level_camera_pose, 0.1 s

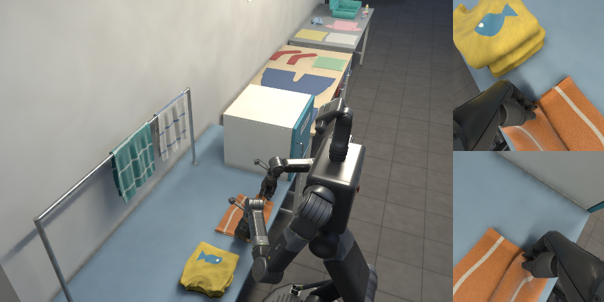R 158 1389 1538, -42 80 -43, 21 55 81, 0, tips 15 43 125, 22 54 127, 1 52 126, -12 47 122, -28 49 110. L 49 1388 1297, 5 79 60, 46 -55 69, 0, tips 14 -39 126, 21 -54 127, 2 -50 126, -13 -47 122, -28 -50 110. Base. Camera 1439, -1 58 82, 100 2 0
R539847635458580457521555581000t500500500i500500500m500500500r500500500l500500500 L512847574505579560546445569000t500500500i500500500m500500500r500500500l500500500 B500500500

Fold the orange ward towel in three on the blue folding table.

R536841635457579457520555581000t507544471i497470485m504486492 L509841575503579561547445569000t508450469i497529485m503513492
